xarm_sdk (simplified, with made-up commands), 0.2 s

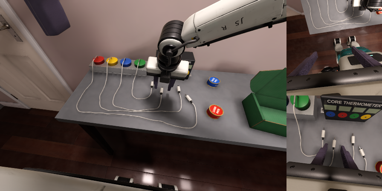R 509 -31 59, 34 -3 -94, -9 -100 0, 48. L 250 174 387, 0 0 -100, 0 -100 0, 128. Camera 146 10 416, 64 8 -76, 13 -99 0
right.set_servo_cartesian([508.7, -31.3, 59.2, -179.9, -20.2, -5.2])
right.set_gripper_position(319)
left.set_servo_cartesian([250.4, 174.2, 386.5, 179.9, 0.0, 0.0])
left.set_gripper_position(850)

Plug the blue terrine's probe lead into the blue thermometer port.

right.set_servo_cartesian([508.8, -31.5, 59.0, -179.9, -20.2, -5.2])
right.set_gripper_position(228)
left.set_servo_cartesian([250.5, 174.2, 386.5, 179.9, 0.0, 0.0])
